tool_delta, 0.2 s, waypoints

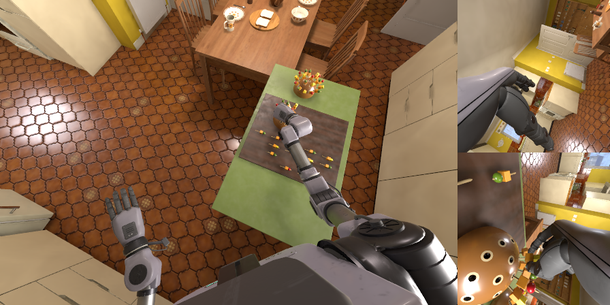R 302 730 489, 42 54 73, -90 15 41, 4, tips 13 35 124, 22 63 125, 5 45 63, -12 43 56, -28 40 51. L -355 580 -4, -63 61 49, -1 62 -78, 96, tips 15 12 123, 26 -105 124, 5 -106 125, -16 -106 122, -40 -102 103. Base. Camera 840, 0 95 31, 100 0 0

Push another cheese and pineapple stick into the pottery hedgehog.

R498502496500500500502t501498500i500502500m500500500r500500500l500500500 L500500500m500500500 B500500500
